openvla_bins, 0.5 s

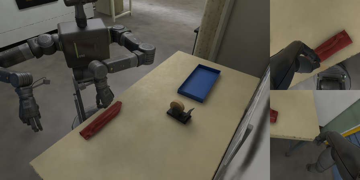R -471 160 892, 0 76 65, 36 61 -71, 68, tips 15 5 124, 24 88 126, 6 88 125, -10 40 66, -22 39 59. L -188 79 959, -42 44 79, -67 -74 5, 0, tips 15 -40 125, 24 -52 126, 8 -50 127, -10 -42 57, -22 -41 52. Base. Camera 1592, 0 -76 -64

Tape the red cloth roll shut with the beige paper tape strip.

129 127 128 128 128 128 180 128 128 128 128 128 128 128 128 128 128 128 128 128 128 128 128 130 130 128 128 128 0 128 128 128 128 128 128 128 128 128 128 128 128 128 128 128 128 128 128
